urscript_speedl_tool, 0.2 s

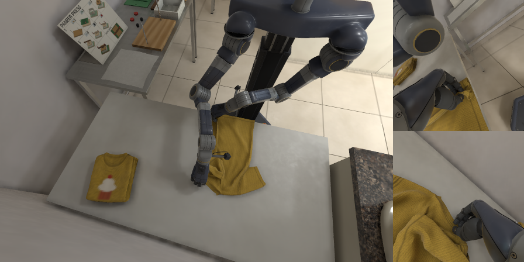R 11 927 184, 0 100 -2, -25 -2 -97, 3, tips 15 38 124, 21 56 125, 4 57 125, -13 57 122, -28 59 109. L 98 919 552, 0 100 0, 99 0 -17, 0, tips 15 -42 123, 22 -56 125, 4 -56 124, -12 -51 121, -28 -53 109. Base. Camera 943, -2 90 44, 100 3 0

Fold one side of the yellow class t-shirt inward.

speedl(in_tool([-0.004, 0.015, 0.003, 0.00, 0.00, 0.00]), a=5) # right
rq_move(246) # right
set_thumb([-0.005, -0.002, -0.001]) # right
set_index([0.000, 0.000, 0.000]) # right
set_middle([0.000, 0.000, 0.000]) # right
set_ring([0.000, 0.000, 0.000]) # right
set_little([0.000, 0.000, 0.000]) # right
speedl(in_tool([0.000, 0.000, 0.000, 0.00, 0.00, 0.00]), a=5) # left
rq_move(255) # left
set_thumb([0.000, 0.000, 0.000]) # left
set_index([0.000, 0.000, 0.000]) # left
set_middle([0.000, 0.000, 0.000]) # left
set_ring([0.000, 0.000, 0.000]) # left
set_little([0.000, 0.000, 0.000]) # left
set_base([0.000, 0.000, 0.00])
